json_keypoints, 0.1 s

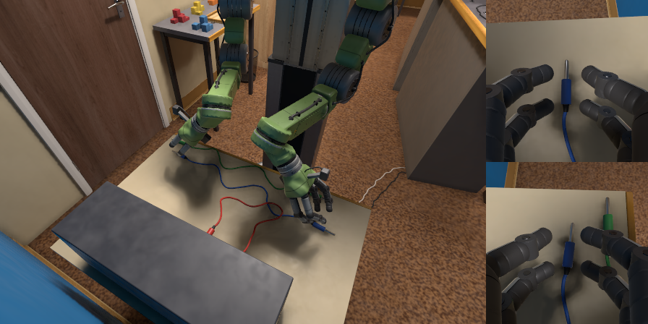R 419 -230 68, 4 -63 -77, -100 -6 0, 25, tips 18 -21 146, 18 20 146, -18 21 147, -18 -21 146. L 460 263 67, 6 64 -77, 100 -9 0, 25, tips 18 20 147, 18 -20 147, -18 -20 146, -18 21 147. Base. Camera 877 272 662, -59 -34 -73, -48 88 -2
{"right": {"points": [414.3, -153.8, 160.2, 441.4, -228.4, 67.5, 396.5, -231.3, 67.6], "thumb": [18.4, -20.7, 146.4], "index": [18.4, 20.4, 146.5], "middle": [-18.4, 20.9, 146.6], "ring": [-18.4, -20.6, 146.3]}, "left": {"points": [452.8, 186.1, 159.5, 482.1, 260.6, 67.4, 437.6, 264.5, 67.2], "thumb": [18.4, 20.4, 146.8], "index": [18.4, -20.2, 146.5], "middle": [-18.4, -20.4, 146.4], "ring": [-18.4, 20.9, 146.7]}, "base": [0.0, 0.0, 0.000]}

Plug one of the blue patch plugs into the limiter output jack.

{"right": {"points": [414.6, -153.5, 160.0, 441.6, -227.8, 67.0, 396.7, -230.3, 66.8], "thumb": [18.4, -19.9, 146.5], "index": [18.4, 20.6, 146.6], "middle": [-18.4, 20.8, 146.7], "ring": [-18.4, -20.5, 146.4]}, "left": {"points": [452.2, 186.3, 158.0, 481.7, 260.6, 65.8, 437.0, 264.6, 65.6], "thumb": [18.4, 20.3, 146.5], "index": [18.4, -20.4, 146.5], "middle": [-18.4, -20.8, 146.1], "ring": [-18.4, 21.2, 146.3]}, "base": [0.2, 0.0, 0.000]}
